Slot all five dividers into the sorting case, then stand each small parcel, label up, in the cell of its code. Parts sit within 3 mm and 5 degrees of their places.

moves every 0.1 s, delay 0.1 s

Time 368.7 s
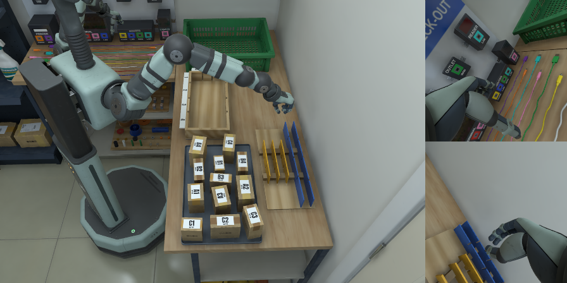C550 R573722467506600502597494523011t513529604i520551605m505552605r492534555e478646462 L384726624500600500469500405081t513510603i518411604m503411605r489410602e382634548

R541552451500511498500
R539551454500510498500
R534546461500509498500i500501500
R524533473500507498500
R513518485t500499500
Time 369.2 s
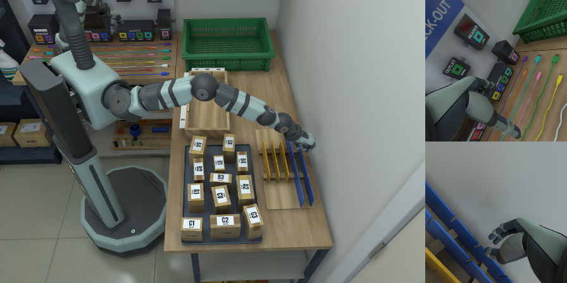C550 R593749444508600500600492505015t512526604i520553605m505554605r492534555e498674451 L385726623500600500469500405081t513510603i518411604m503411605r489410602e382634548

R504506495
R499500500
hold
hold
hold
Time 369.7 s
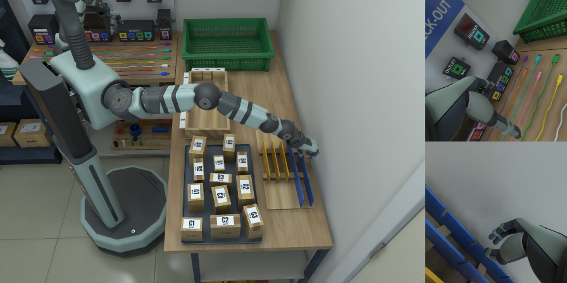C550 R596752441509600500600491504016t512525604i520553605m505554605r492534555e500682448 L384726624500600500469500405081t513510603i518411604m503411605r489410602e382634548

hold
R497497501 L497499500
hold
hold
R498499500500501500500
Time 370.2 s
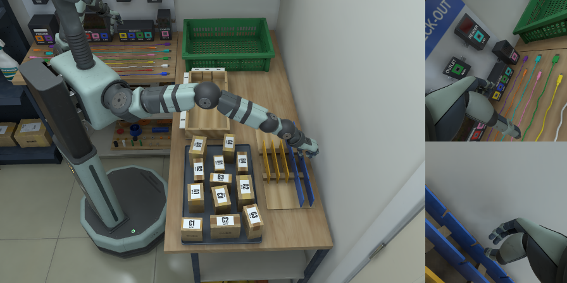C550 R595751441509600500600491504016t512525604i520553605m505554605r492534555e500681449 L384726624500600500469500405081t513510603i518411604m503411605r489410602e382634548

hold
hold
R497503500
R496509500501500500500
R496515500
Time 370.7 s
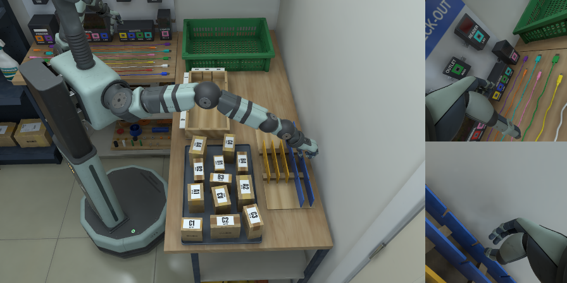C550 R595753442509600500600491503016t512525604i520553605m505554605r492534555e500682449 L384726624500600500469500405081t513510603i518411604m503411605r489410602e382634548

R497519500
R498518500
R499516500
R498509500
hold
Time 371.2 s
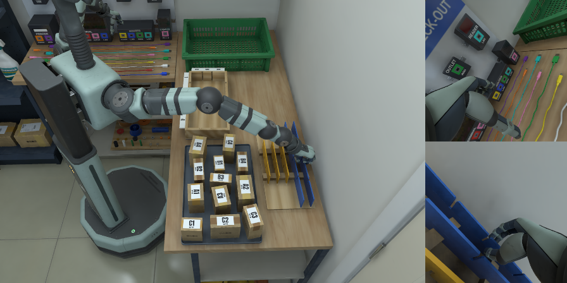C550 R595762442509600501600491503016t512525604i520553605m505554605r492534555e501687449 L384726624500600500469500405081t513510603i518411604m503411605r489410602e382634548

hold
hold
Rt500501500m500499500
Rt500504500i500496500m500496500
R499499500m500495500
Rt500504500i500495500m500495500
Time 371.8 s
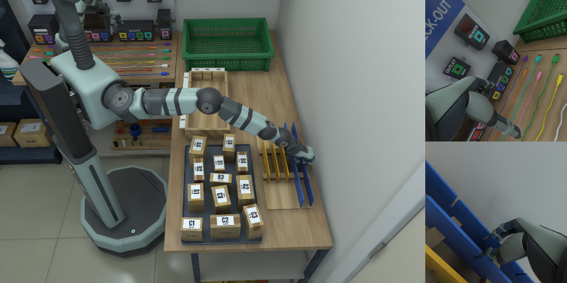C550 R595762441509600501600491503011t512528604i520551605m505551605r492534555e501687448 L384726624500600500469500405081t513510603i518411604m503411605r489410602e382634548

Rt500504500i500495500m500495500
Rt500504500i500495500m500495500
Rt500504500i500495500m500495500
Rt500504500i500495500m500495500
Rt501510496i498495498m500495497r500500499
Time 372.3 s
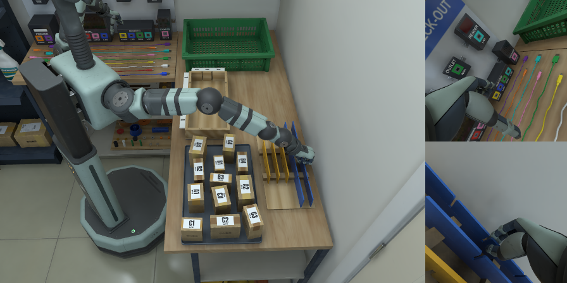C550 R595762441509600501600491503002t512531605i521545606m505545606r492534555e501688448 L384726624500600500469500405081t513510603i518411604m503411605r489410602e382634548

Rt503524488i497489494m499489493r500500498
Rt506535478i495484490m498484488
R498492500r500500498
R498482500t505533479i495483491m498483489r500500498
R498467501t505533480r500500498 L498500500
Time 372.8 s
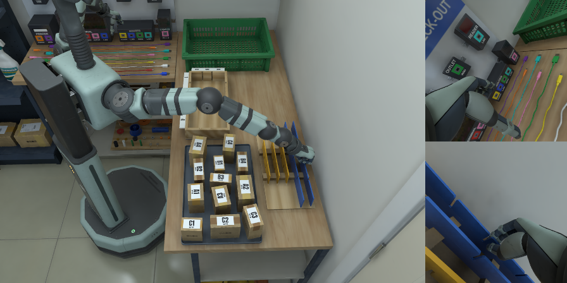C550 R595761441509600501600491503000t513534603i521544605m506544605r492534553e501687448 L384726624500600500469500405081t513510603i518411604m503411605r489410602e382634548

R498456501i495482491r500500498
R498458500
R498470500r500500498
R499484500
hold
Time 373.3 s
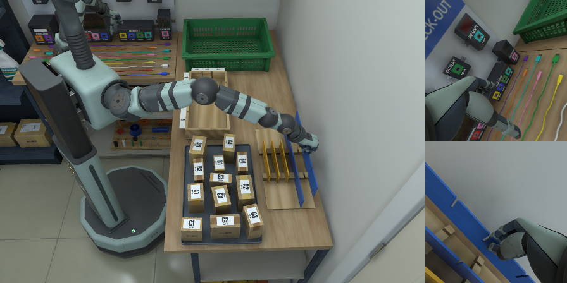C550 R595743441509600501600491503000t512534603i519545605m505544605r492534550e498676448 L384726624500600500469500405081t513510603i518411604m503411605r489410602e382634548

R499498500r500501498
hold
Rr500498500
hold
hold
hold
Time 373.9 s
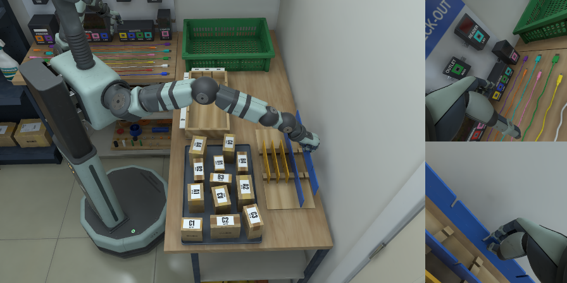C550 R595743441509600501600491503000t512534603i519545605m505544605r492532549e498676448 L384726624500600500469500405081t513510603i518411604m503411605r489410602e382634548

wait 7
Re500501496
hold
Re499500491
R496497502500498500500
R491493507500493500500
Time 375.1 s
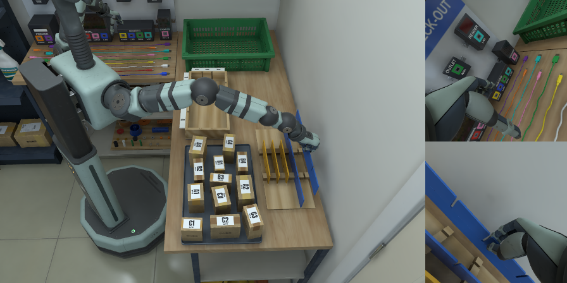C550 R595743441509600501600491503000t512534603i519545605m505544605r492532549e497675445 L384726624500600500469500405081t513510603i518411604m503411605r489410602e382634548

R484491514500486500500e491486492
R474492524501477500500
R466496532501469500500
R462498537501464500500
R461499539501462500500
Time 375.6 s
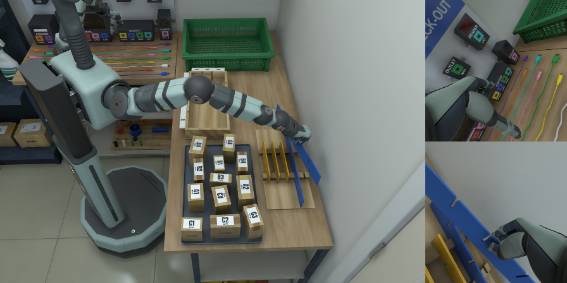C550 R584741453508600504592491539000t512534603i519545605m505544605r492532549e492667440 L384726623500600500469500405081t513510603i518411604m503411605r489410602e382634548

R460499540502461501500
R460498539501461501500
R460498539501461501500
R459498540501461501500
R459499540501461502500
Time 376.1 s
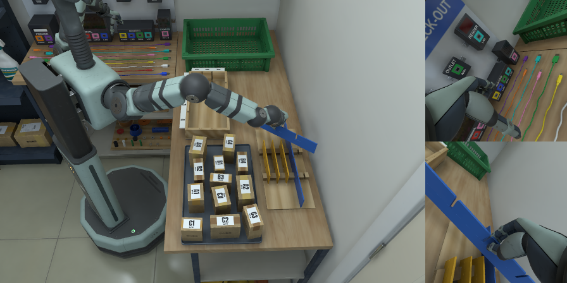C550 R564741473502600509546491588000t512534603i519545605m505544605r492532549e492666440 L384726624500600500469500405081t513510603i518411604m503411605r489410602e382634548

R460499540501461502500
R460499540501461501500
R460499539500462501500
R460499539500462501500
R459499540500461501500
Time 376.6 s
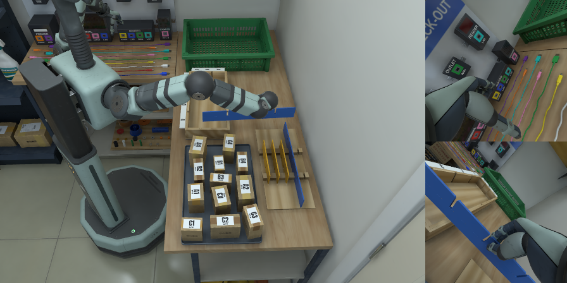C550 R543741494494599508479491597000t512534603i519545605m505544605r492532549e496670450 L384726624500600500469500405081t513510603i518411604m503411605r489410602e382634548

R460499540500462501500
R459499540500462502500
R460499539499462502500
R459499540499461501500
R459499540500462500500e499509538
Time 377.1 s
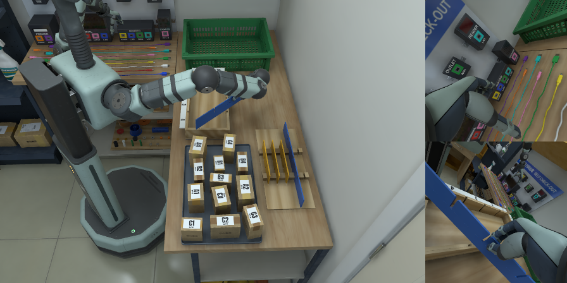C550 R525741512489599501426491566000t512534603i519545605m505544605r492532549e498675462 L384726624500600500469500405081t513510603i518411604m503411605r489410602e382634548

R460499538500463501500e495505538
R461499536499465501500e492505540
R468502530499471500500
R477508521500480500500
R487510511500489500500
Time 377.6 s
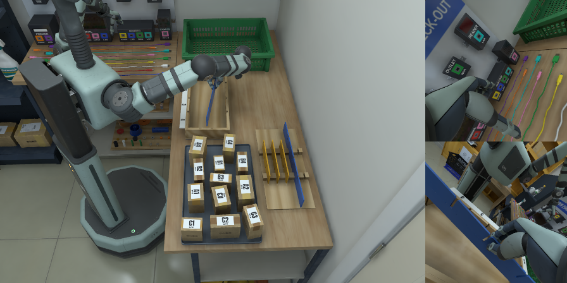C550 R505742532490599492401491506000t512534603i519545605m505544605r492532549e495679485 L384726624500600500469500405081t513510603i518411604m503411605r489410602e382634548

R494506504500495500500
R498501500
hold
hold
hold
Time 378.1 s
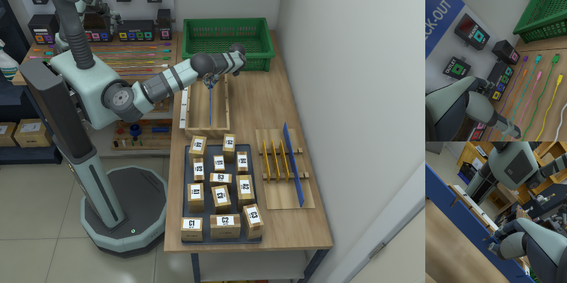C550 R503744534490599491400490499000t512534603i519545605m505544605r492532549e495681487 L384726624500600500469500405081t513510603i518411604m503411605r489410602e382634548

hold
R499500498
hold
R499499498
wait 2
R502500500
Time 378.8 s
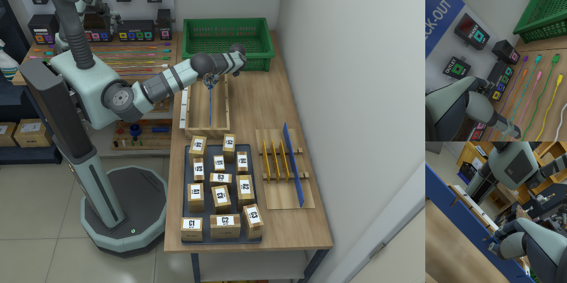C550 R503745534490599492400490499000t512534603i519545605m505544605r492532549e495681487 L384726624500600500469500405081t513510603i518411604m503411605r489410602e382634548

R505500501
R504502501500500499500
R501503500
R499506500
R499507500
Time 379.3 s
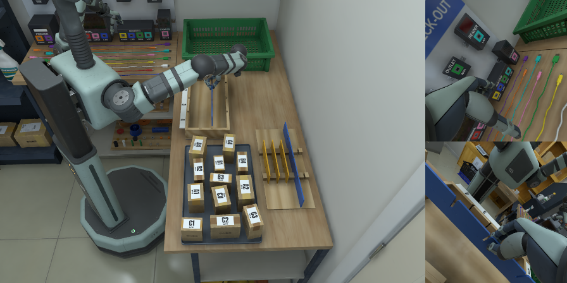C550 R505746535491599491400491499000t512534603i519545605m505544605r492532549e495683488 L384726624500600500469500405081t513510603i518411604m503411605r489410602e382634548

R499507500
R499506501
R498504501
R498503501
R499503500501500500500
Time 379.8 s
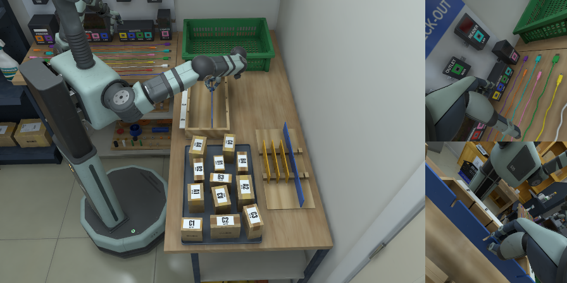C550 R505749536491599491400491499000t512534603i519545605m505544605r492532549e495685489 L384726624500600500469500405081t513510603i518411604m503411605r489410602e382634548

R499504499
R499506498502500500500
R499507498
R499505499
hold
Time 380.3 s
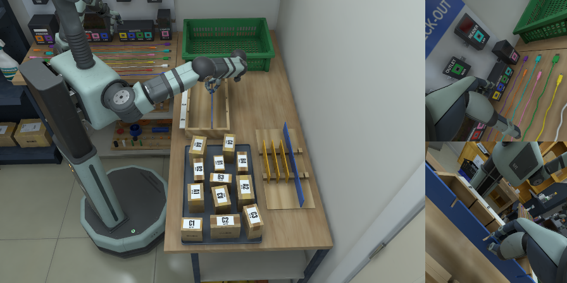C550 R505752535491599493400491499000t512534603i519545605m505544605r492532549e495686489 L384726624500600500469500405081t513510603i518411604m503411605r489410602e382634548

hold
hold
R498505498501500500500
R498511498502500500500
R499517498
R499518499
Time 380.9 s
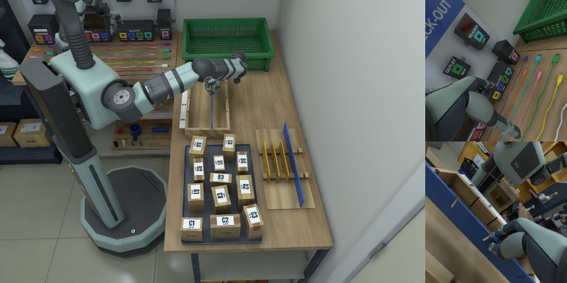C550 R505756535491599495400491498000t512534603i519545605m505544605r492532549e495688490 L384726624500600500469500405081t513510603i518411604m503411605r489410602e382634548

R499516499
R498513499
hold
R499502499
hold
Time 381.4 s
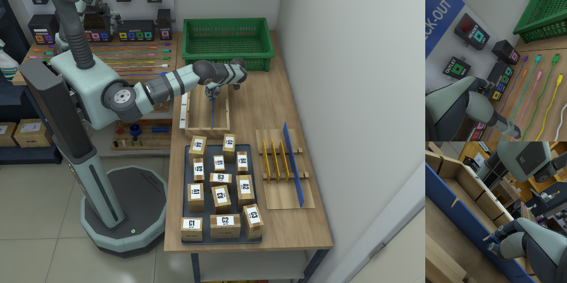C550 R505762535491599495400491498000t512534603i519545605m505544605r492532549e495692491 L384726624500600500469500405081t513510603i518411604m503411605r489410602e382634548

R499500499
Rt504526486i497486493m499487492
Rt501509497i499495498m500495498
Rt500499500i500501500m501500500
Rm501501500
Ri500501500
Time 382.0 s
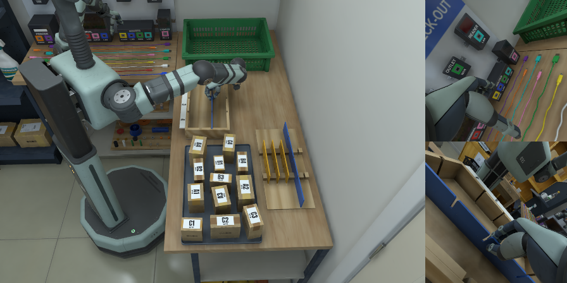C550 R505762535491599495400491498002t512532604i520546605m506546605r492532549e495692491 L384726624500600500469500405081t513510603i518411604m503411605r489410602e382634548

Rt500500499i500501500m499501500
Rt500498500i500503500m499503500
Rt500493500i500507499m500507499r500500502
Rt500492501i500506500m500507500r500501504
Rt500495501m500505500
R499498499r500501504
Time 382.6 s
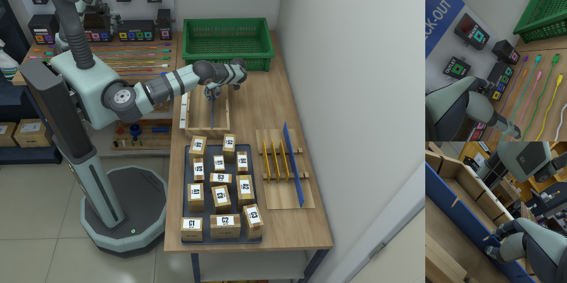C550 R505763535491599495400491498015t512526604i520553605m505553605r492532552e495692491 L384726624500600500469500405081t513510603i518411604m503411605r489410602e382634548

R499492499
R499483499r500501502
R499470499
R499461498500501500500
R503465494500506500500
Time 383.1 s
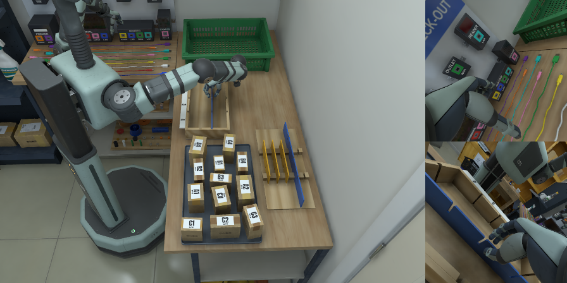C550 R505756535491599495400491498016t512525605i520553605m505554605r492534555e495688489 L384726624500600500469500405081t513510603i518411604m503411605r489410602e382634548

R510476487500513500500
R519488477501522500500
R526496469501530500500
R530499465500535500500
R532499464500537500500
